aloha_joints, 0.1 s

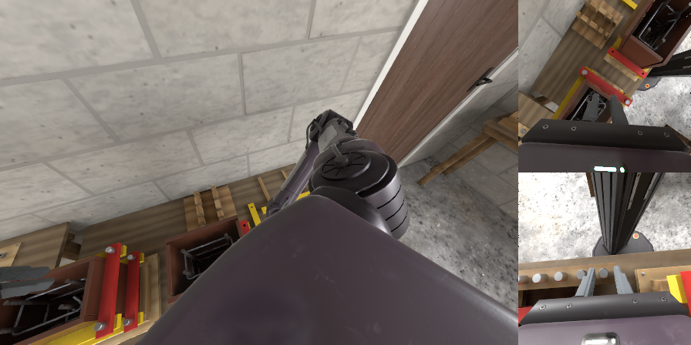R joints 50 60 -124 115 -40 -12 -18, 68 -194 61, -46 26 -85, 50 87 -1, 34. L joints 125 53 -120 111 -68 27 59, 460 191 408, 0 -26 -97, -100 -1 0, 21. Torso joints 841. Base. Camera 102 -57 811, 38 -46 -80, -77 -64 0
[2.183, 0.927, -2.094, 1.939, -1.192, 0.465, 1.037, 0.19, 0.879, 1.052, -2.156, 2.013, -0.700, -0.212, -0.322, 0.30, 0.841, 0.000, 0.000, 0.000]

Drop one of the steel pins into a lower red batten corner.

[2.183, 0.927, -2.094, 1.939, -1.192, 0.465, 1.037, 0.19, 0.880, 1.052, -2.156, 2.014, -0.700, -0.212, -0.322, 0.00, 0.841, 0.000, 0.000, 0.000]
